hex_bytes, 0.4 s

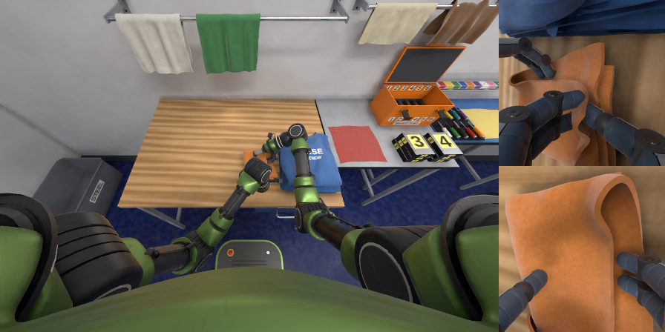R 66 738 462, -34 94 -1, 93 34 14, 65, tips 0 -42 146, 12 40 147, -12 41 146. L 76 725 364, 21 75 63, 0 65 -76, 0, tips 0 5 142, 12 -6 144, -12 -7 144. Base. Head 0 60. Camera 1598, 0 87 50, 100 0 0

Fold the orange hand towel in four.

8008008008008008007A180080080080080080080080380D8488817C58AA7FE825FFF800800800800800800800800800800800800800800
